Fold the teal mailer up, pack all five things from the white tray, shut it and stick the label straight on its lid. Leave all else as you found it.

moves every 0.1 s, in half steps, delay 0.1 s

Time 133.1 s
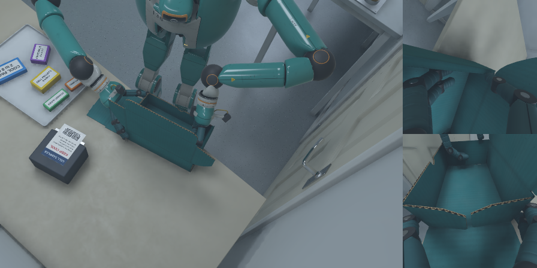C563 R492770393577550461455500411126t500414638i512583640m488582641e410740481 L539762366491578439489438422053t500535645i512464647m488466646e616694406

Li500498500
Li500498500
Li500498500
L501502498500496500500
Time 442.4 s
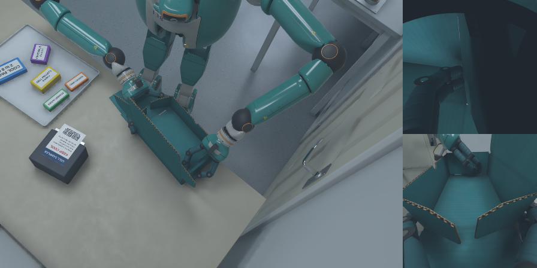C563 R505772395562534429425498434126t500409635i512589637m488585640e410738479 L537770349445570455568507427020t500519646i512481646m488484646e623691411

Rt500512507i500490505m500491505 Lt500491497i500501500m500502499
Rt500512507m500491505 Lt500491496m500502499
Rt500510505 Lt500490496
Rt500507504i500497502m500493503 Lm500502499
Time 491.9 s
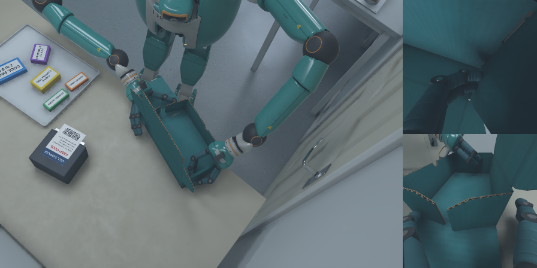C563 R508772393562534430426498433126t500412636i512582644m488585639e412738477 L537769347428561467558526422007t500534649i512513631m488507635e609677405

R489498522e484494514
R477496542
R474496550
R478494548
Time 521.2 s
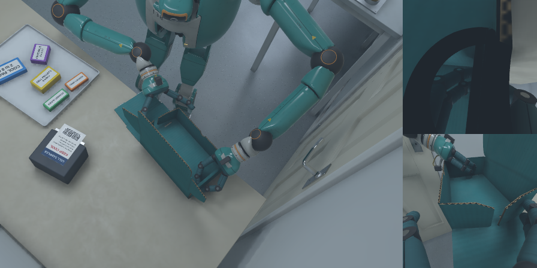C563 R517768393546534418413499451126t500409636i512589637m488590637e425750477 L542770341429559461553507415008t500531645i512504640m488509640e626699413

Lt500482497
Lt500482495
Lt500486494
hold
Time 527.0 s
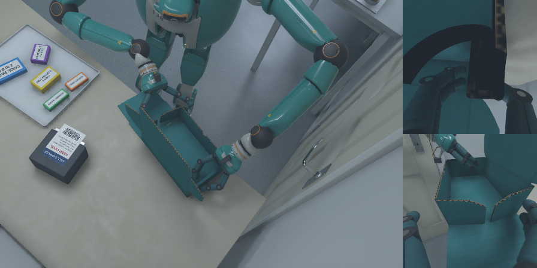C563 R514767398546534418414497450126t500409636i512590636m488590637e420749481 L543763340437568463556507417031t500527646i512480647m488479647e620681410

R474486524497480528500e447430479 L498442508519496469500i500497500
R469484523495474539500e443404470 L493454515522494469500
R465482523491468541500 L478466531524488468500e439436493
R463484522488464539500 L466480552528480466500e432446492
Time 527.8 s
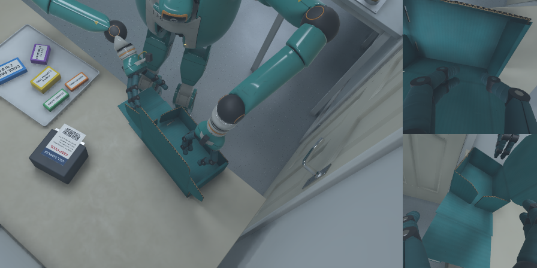C563 R500760409557548433458447426126t500409636i512590636m488590637e399711477 L534748356484598487576504435034t500526646i512475647m488475647e593657407

R462486519479462534500 L468494548525480475500
R465486519479462534500 L485496521512492488500
R467486520477462533500
R467486520477462533500
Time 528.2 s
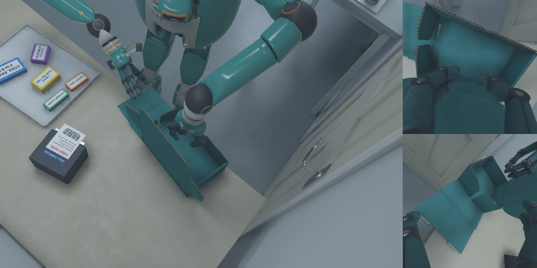C563 R492757413563552442495428430126t500409636i512590636m488590637e395692480 L529746365501600500584499446034t500526646i512475647m488475647e583656406

R475490515485470524500 L500502500
R488496504
R497500501501498503500
hold
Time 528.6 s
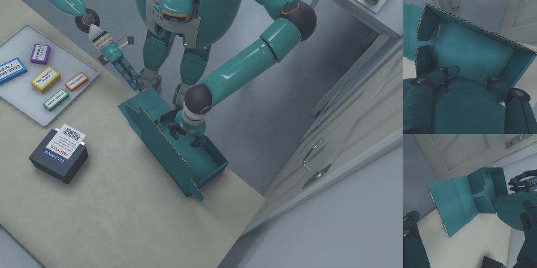C563 R487755416565556448517423438126t500409636i512590636m488590637e396684481 L529747365500600500584500445034t500526646i512475647m488475647e583657406

hold
hold
hold
L500498500
hold
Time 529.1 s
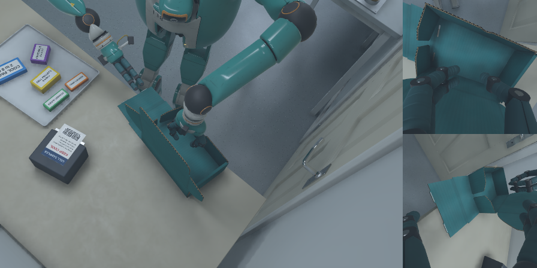C563 R487755416564556448517423438126t500409636i512590636m488590637e396683481 L529746365500600500584500445034t500526646i512475647m488475647e583657406

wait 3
Rt500503502i500497502m500497502
Rt500508505i500492505m500492505
Rt500513508i500487508m500487508
Rt500513508i500487508m500487508
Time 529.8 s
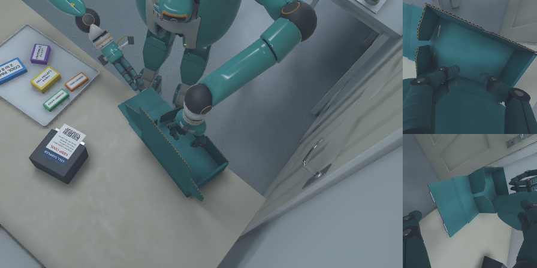C563 R487755416564556448517423438126t500415640i512584640m488584641e396683481 L529746365500600500584500445034t500526646i512475647m488475647e583656406

Ri500490506
Rt500505503
hold
Ri500499501m500499501
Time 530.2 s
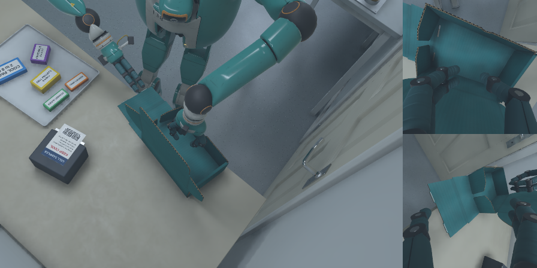C563 R487755416564556448517423438126t500425646i512574646m488575646e396683481 L529746365500600500584500445034t500526646i512475647m488475647e583656406

hold
B499503497
B498508493
B498514488
B497519483
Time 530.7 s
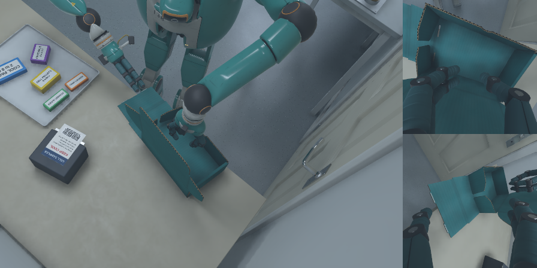C563 R488755417563556447515423438126t500425646i512574647m488574647e399683483 L529746364500600500583500444034t500526646i512475647m488475647e584656404

B496524478
B495528475
B494531472
B494533470
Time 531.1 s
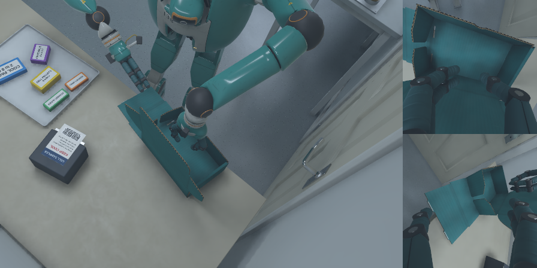C563 R494755417559556442511423437126t500425646i512574647m488574647e409683491 L531746362500600500578500438034t500526646i512475647m488475647e588656398

B494535469
B494536468
B494536467
B494535468
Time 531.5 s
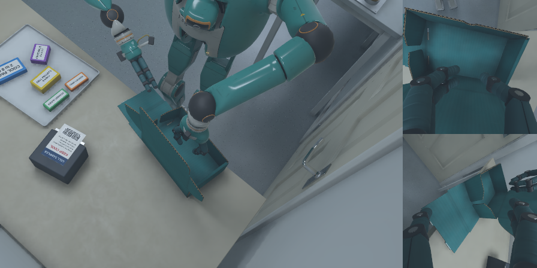C563 R501755417553556436504423436126t500425646i512574647m488574647e424684499 L532746359500600500572500430034t500526646i512475647m488475647e593656389

B494533470
B495530473
B495527476
B496523479
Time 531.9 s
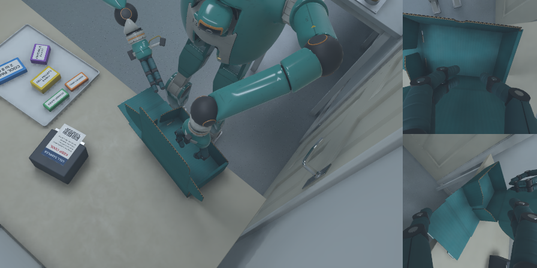C563 R507755417547556432499423436126t500425646i512574647m488574647e437683505 L533746356500600500566500424034t500526646i512475647m488475647e596656381

B497518483
B497513488
B498508493
hold
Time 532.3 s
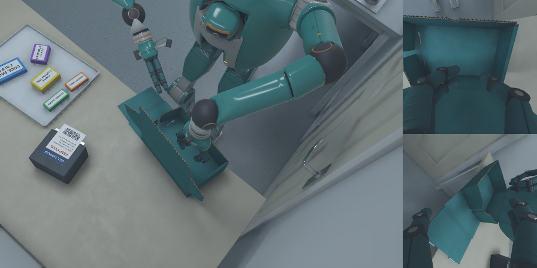C563 R510755417545556430496423436126t500425646i512574647m488574647e443684507 L534746355500600500562500422034t500526646i512475647m488475647e597656377

hold
Rt500501500i500499500m500499500 L497506501
R493500496499498502500t500509500i500491500m500490500 L502534501
R490500489497494505500t500512500i500488500m500488500 L505564499
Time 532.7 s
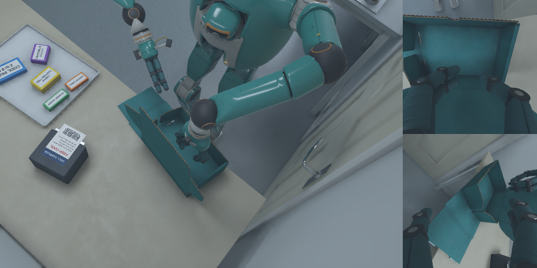C563 R509755417545556430497423436126t500427646i512571647m488572647e443683507 L533749355500600500562500422034t500526646i512475647m488475647e597658377

R488500488497494505500t500511500i500489500m500489500 L505578499
R487500490497494505500t500509499i500489499m500490499 L503578499500498500500
R487500490497494505500t500507500i500489500m500489500 L503568499
R486500489499494506500t500506500i500489500m500489500 L503554499
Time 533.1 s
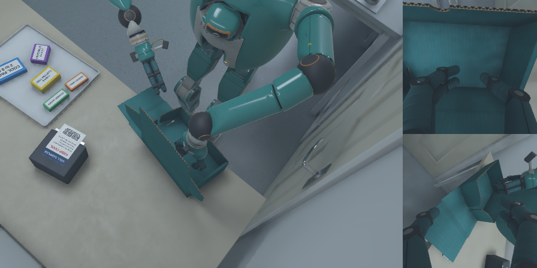C563 R506755414546556431503421438099t500440646i512556647m488557647e444682506 L534766355501600500563500422034t500526646i512475647m488475647e593666374

R488500488498494508500t500506500i500488500m500488500 L503538499499500502500
R488500488496494507500t500507500i500488500m500488500 L500526500
R487502490497494505500t500507500i500488500m500489500 L500522500
R486502489497494505500t500508500i500488500m500488500 L500520500
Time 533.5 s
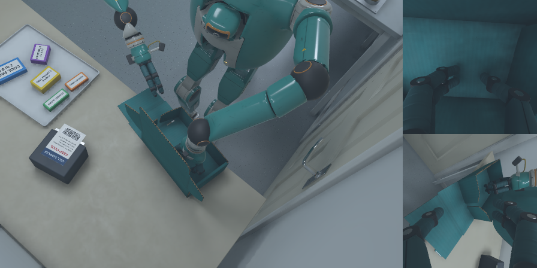C563 R503755412546557432510420440078t500448646i512543647m488543647e444680504 L535773355500600500563500422034t500526646i512475647m488475647e592670373

R487500490497494505500t500509500i500488500m500488500 L500518500
R487500490497494505500t500509500i500488500m500488500 L500518500
R487502487497496505500t500509500i500488500m500488500 L500520500
R487504487497496505500t500510500i500488500m500488500
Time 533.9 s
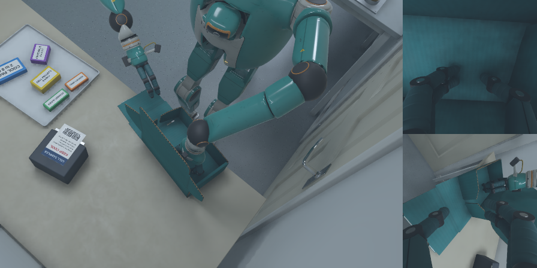C563 R501755410547557432516419443055t500458646i512529647m488530647e445679503 L534774355500600499563499422034t500526645i512475646m488475646e591671373

R487506487499494506500t500512500i500488500m500487500
R487508487499494506500t500512500i500489500m500488500 Lt500500501i500499501
R487506487497494505500t500512500i500494500m500494500
R487506487498496503500t500513500i500496500m500495500
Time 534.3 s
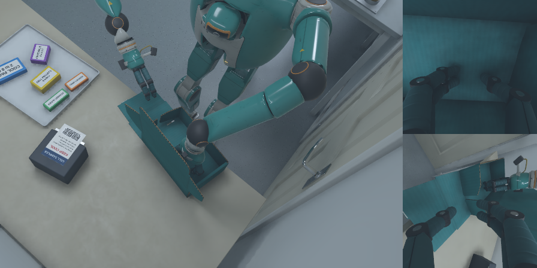C563 R498757408547558434521419445028t500471646i512517647m488517647e445680501 L534774355500600499563499422034t500526645i512476646m488475646e591671373

R487506487498496503500t500513500
R487506487497494505500t500505498i500494498m500494498 Li500498501
R488506488497494505500t500503500i500499500m500499500
R488506488497496505500t500502500
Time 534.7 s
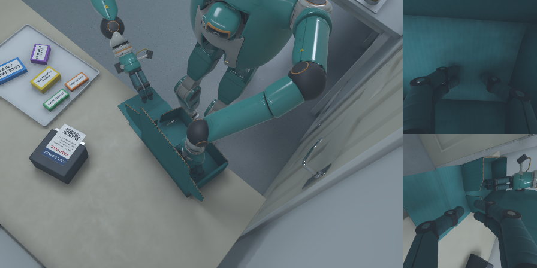C563 R496759405548558434526419448014t500482645i512513646m488513646e445681500 L534774355500600499563499422034t500526645i512476646m488475646e591671373

R487506487497496505500 Li500498502m500500501
R487508487497494505500
R487508487499494506500t500501500m500501500
R487508487499496506500 Li500497502m500499501
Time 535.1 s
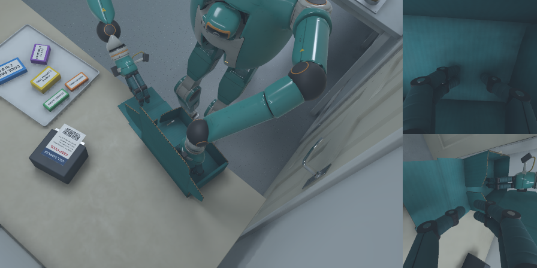C563 R493760403549558435532419451013t500484646i512514647m488514647e446682498 L534774355500600499563499422034t500527645i512476646m488475647e591671373

R488506486497496505500
R488508488498496503500
R491504492499496502500
Li500496502
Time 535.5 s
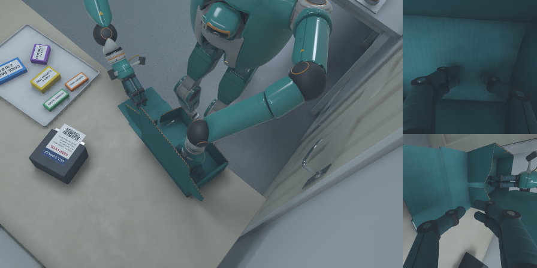C563 R491762401549559436535419453014t500484646i512514647m488515647e446683497 L534774355500600500563500422034t500527646i512476647m488475647e591671373

hold
Lm500498501
Lt500499501
Li500495501
R498502496
R496502495 Lm500498500
hold
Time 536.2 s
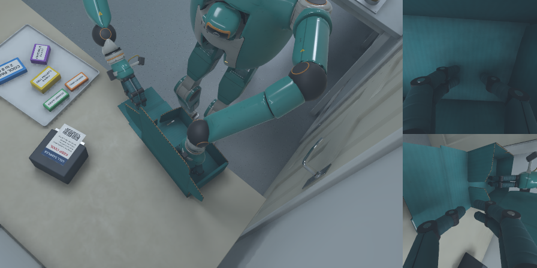C563 R491762401549559436535419453014t500484646i512514647m488515647e446683496 L535774355500600499563499422034t500526646i512475647m488474647e592671373

Lm500499500
R499500497 Lt500501500
hold
R506510478497502498500
R516528444491506495500
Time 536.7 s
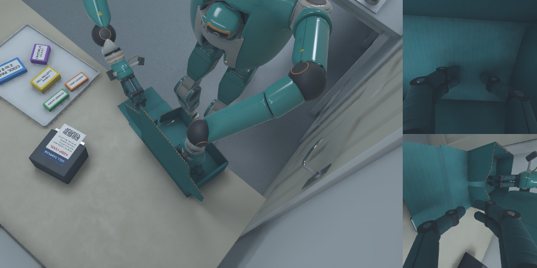C563 R492762399549558435535418454014t500484646i512514647m488515647e446685495 L534774355500600499563499422034t500526645i512475646m488475646e591671373

R525532433493508493500
R529520449494510494500 Lt500501501i500495502
R531508468495512497500 Lm500499501
R537504478496514500500
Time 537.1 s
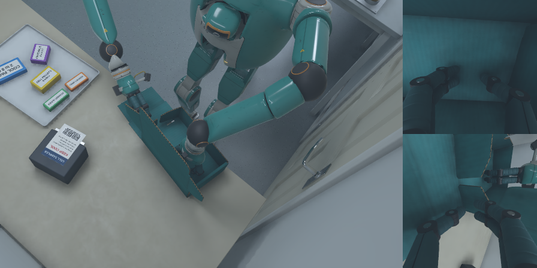C563 R498766388546553429528415456014t500484646i512514647m488515647e448695489 L534774355500600499563500422034t500526645i512475646m488475646e591671373

R539500479498518499500
R536500475498520499500
R530502469498520499500
R525502463498520499500
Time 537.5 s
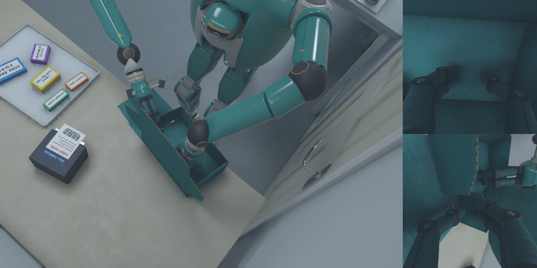C563 R506766383536551422522414454013t500484646i512514647m488514647e450700484 L534774355500600499563500422034t500526645i512475646m488475647e591671373

R516502458498518499500
R508502456498512499500
R496502484500500500500 Li500494502
R484500535503486502500
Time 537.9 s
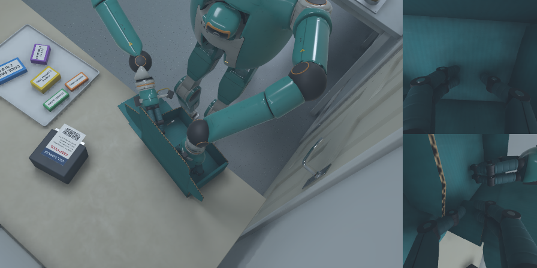C563 R508766376530551419518414453013t500484646i512514647m488514647e453703479 L534774355500600499563500422034t500526645i512475646m488475647e591671373

R463502564505482503500m500501500 Lt500502501
R442502561504490500500
R456500557510486504500
R495496562517470510500
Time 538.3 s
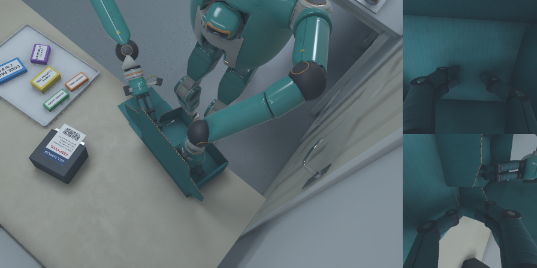C563 R499766390537555425525416451014t500484646i512514647m488515647e447694490 L534774355500600499563499422034t500526646i512475647m488475647e592671373

R532492562520464513500
R557498556519472511500
R560504539515482507500
R546506514 Li500493502m500499500
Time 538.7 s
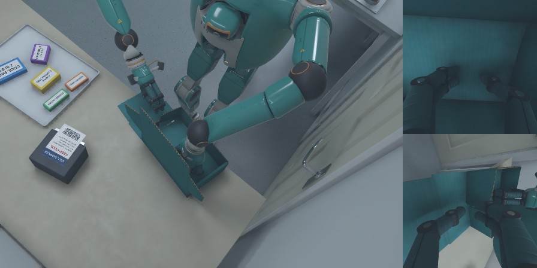C563 R509766403547566441542425448014t500484646i512514647m488515647e452678485 L534774355500600499563500422034t500526646i512475647m488475647e591671373

R529506487502494501500
R516502465500488500500
R510500452500482500500
R512500449502480501500
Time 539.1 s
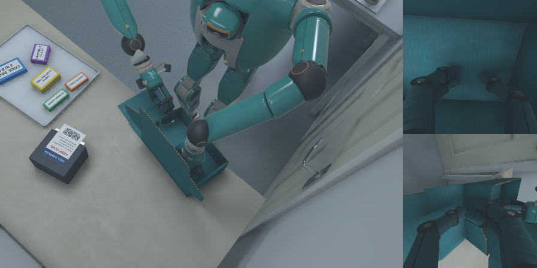C563 R514766397551567446546425452014t500484646i512514647m488515646e456677477 L534774355500600499563499422034t500526646i512475647m488475647e591671373

R518502455502478501500e530504455
R527500460500478500500e528512461
R533502469500482500500i500501500
R541500476500488500500
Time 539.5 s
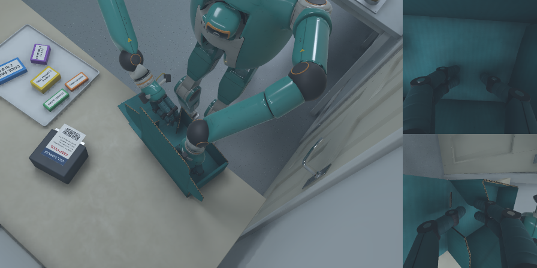C563 R520766389559567455554426460013t500484646i512514647m488515646e463678468 L534774355500600499563499422034t500526645i512475647m488475647e591671373

R518506497501504498500 Li500492502
R469504521500526500500
R442502544500530500500 Lt500503501
R451502564500516500500i500501500
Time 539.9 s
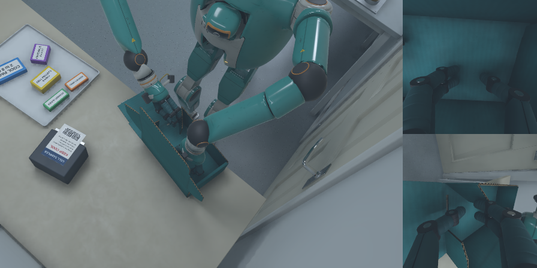C563 R517766393553567448548426453014t500484646i512514646m488515646e459677473 L534774355500600499563500422034t500526645i512475646m488474647e591671373

R463506571500518500500
R469510570500532500500 Lm500500501
R470514568501546498500
R468516567501554498500
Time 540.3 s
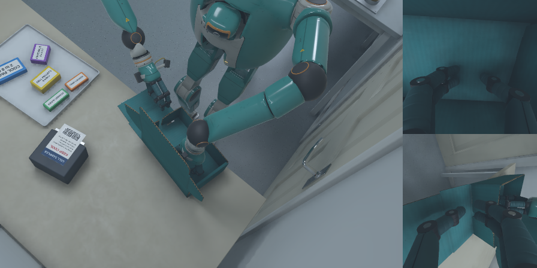C563 R509768409539567437536426443014t500484646i512515647m488515646e449680489 L534774355500600499563500422034t500526645i512475646m488475647e591671373

R473512552500542500500i500499500 Lt500503501
R486506522499520502500
hold
hold
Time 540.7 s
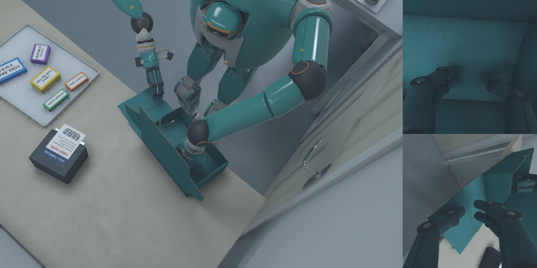C563 R505769416526567430524426438014t500484646i512514646m488515646e445686497 L534774355500600499563500422034t500526645i512475646m488475647e591671373

R499502497
Lm500499500
hold
R501504498
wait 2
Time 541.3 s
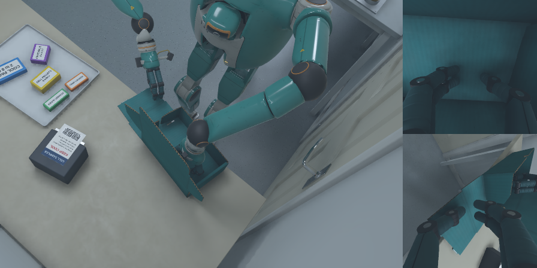C563 R506769416526567431524426438014t500484646i512514646m488515646e445686497 L534774355500600499563500422034t500526645i512475646m488475647e591671373

hold
R477504538501494498500t500492500i500509500m500508500
R456506576501490498500t500483500i500517500m500517500
R446506592500488500500t500482500i500519500m500519500
R451510587500488500500t500487500
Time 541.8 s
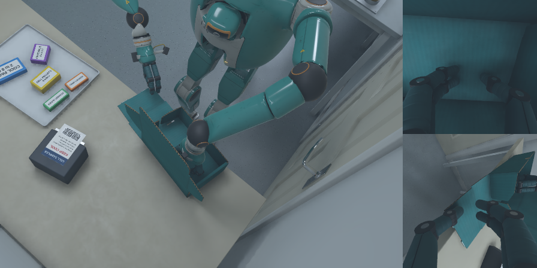C563 R500770427530567432527426439032t500475645i512524647m488524647e442685514 L534774355500600500563500422034t500526645i512475646m488475646e591671373

R465524565500492500500m500507500
R477540542498496499500
R489560519498500499500
R498574503498504499500e497574505
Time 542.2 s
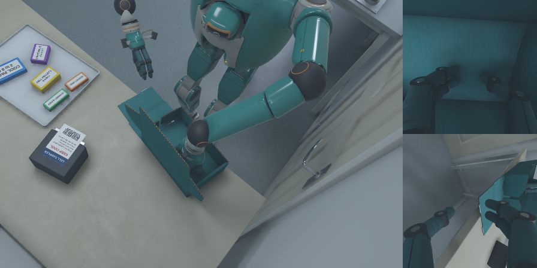C563 R493776440533566433530425441052t500465646i512534647m488534647e442691527 L534774355500600499563500422034t500526645i512475646m488475646e591671373

R505574496497506498500e500578500
R506564494e504572500
R510542483498504499500
R519522472
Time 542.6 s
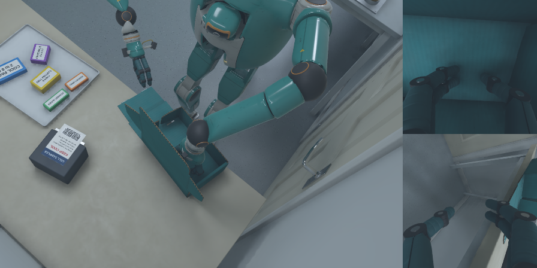C563 R494791440532564431527424442052t500465646i512534647m488534647e442706526 L534774355500600499563500422034t500526645i512475646m488475646e591671373

R526508462
R528498458 Lt500503502
R519478469
R510456480
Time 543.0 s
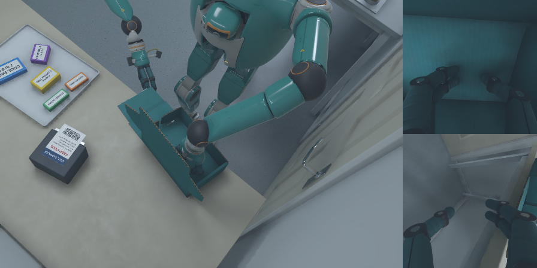C563 R500791432532564430527423442052t500465646i512534647m488534647e442707517 L534774355500600499563500422034t500526645i512475646m488475647e591671373

R505446484
R505448484
R501448479503498499500
R497448475504496500500e502432466
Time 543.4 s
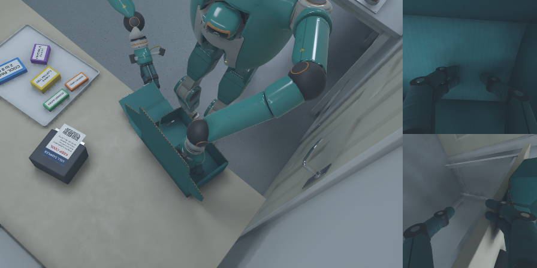C563 R501780429532564430527423441052t500465646i512534647m488534647e442697513 L534774355500600499563499422034t500526646i512474647m488475647e591671373

R495450466505492503500m500501500e507424458 Lt500504501m500501500
R493452461505490503500e515422453
R492452455506492501500 Li500494502
R498458454508492502500
